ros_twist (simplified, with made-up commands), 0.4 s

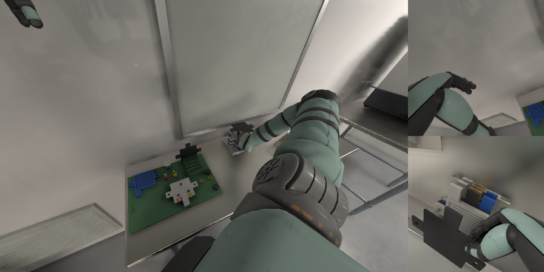R 330 -659 163, 68 -74 1, 2 0 -100, 0, tips 13 33 104, 18 45 105, 4 45 105. L 423 -76 688, 0 0 -100, -100 0 0, 81, tips 13 10 103, 18 -89 104, 3 -90 105. Base. Head -46 41. Camera 51 -64 691, 52 -54 -66, -72 -70 0

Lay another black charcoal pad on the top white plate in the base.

right_twist: {linear: {x: 0.004, y: 0.001, z: -0.031}, angular: {x: -0.02, y: 0.00, z: 0.05}}
right_gripper: {position: 0.000}
right_thumb: {thumb_x: 0.000, thumb_y: 0.000, thumb_z: 0.000}
right_index: {index_x: 0.000, index_y: 0.000, index_z: 0.000}
right_middle: {middle_x: 0.000, middle_y: 0.000, middle_z: 0.000}
left_twist: {linear: {x: 0.000, y: 0.000, z: 0.000}, angular: {x: 0.00, y: 0.00, z: 0.00}}
left_gripper: {position: 0.081}
left_thumb: {thumb_x: 0.000, thumb_y: 0.000, thumb_z: 0.000}
left_index: {index_x: 0.000, index_y: 0.000, index_z: 0.000}
left_middle: {middle_x: 0.000, middle_y: 0.000, middle_z: 0.000}
cmd_vel: {linear: {x: 0.000, y: 0.000}, angular: {z: 0.000}}
head: {pan: 0.00, tilt: 0.00}
